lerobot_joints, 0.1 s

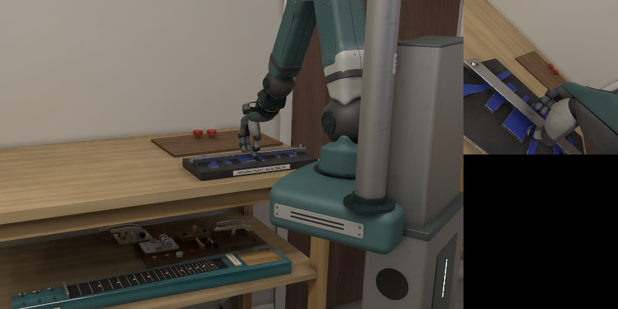R joints 30 11 140 -10 1, 439 -203 47, 4 -1 -100, 86 -51 4, 34, tips 15 22 124, 24 72 125, 7 71 125. Torso joints 581. Base. Camera -416 1090 454, 56 -79 -26, -81 -58 1
{"j1.pos": 30.3, "j2.pos": 10.7, "j3.pos": 139.7, "j4.pos": -9.7, "j5.pos": 0.7, "grip.pos": 36, "thumb_x.pos": 14.8, "thumb_y.pos": 22.3, "thumb_z.pos": 123.9, "index_x.pos": 23.5, "index_y.pos": 71.7, "index_z.pos": 125.0, "middle_x.pos": 7.1, "middle_y.pos": 71.3, "middle_z.pos": 124.9, "t1.pos": 580.6, "forward.pos": 0.0, "left.pos": 0.0, "turn_left.pos": 0.0}

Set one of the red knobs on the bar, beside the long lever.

{"j1.pos": 30.2, "j2.pos": 10.7, "j3.pos": 139.7, "j4.pos": -9.7, "j5.pos": 0.7, "grip.pos": 38, "thumb_x.pos": 14.9, "thumb_y.pos": 20.8, "thumb_z.pos": 124.4, "index_x.pos": 23.5, "index_y.pos": 72.5, "index_z.pos": 125.6, "middle_x.pos": 6.0, "middle_y.pos": 72.4, "middle_z.pos": 125.3, "t1.pos": 580.7, "forward.pos": 0.0, "left.pos": 0.0, "turn_left.pos": 0.0}
